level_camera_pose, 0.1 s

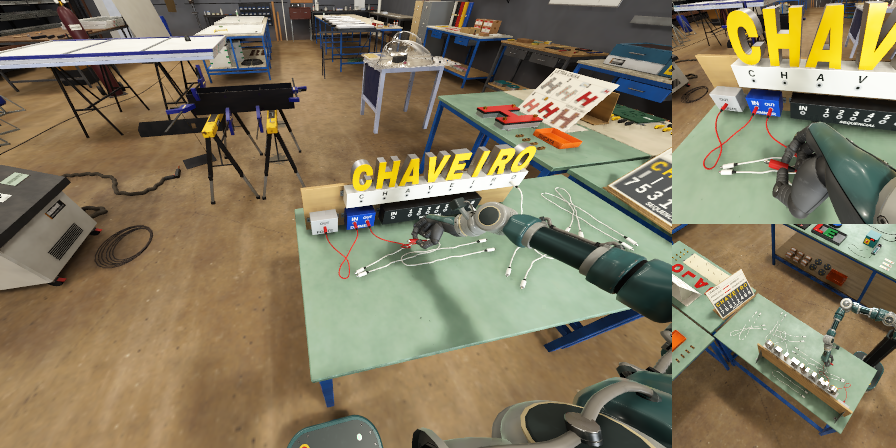R 239 532 437, -57 80 -19, -10 16 98, 1, tips 18 34 106, 19 55 108, 7 45 64, -10 42 58, -22 42 52. Base. Head -11 46. Camera 668, 0 72 70, 100 0 0
R560633359443580481490516598001t500500500i500500500m500500500r500500500l500500500 B500500500 E500500

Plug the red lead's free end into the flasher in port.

R560633362440580489505517598000t500504498i501495497l500500499
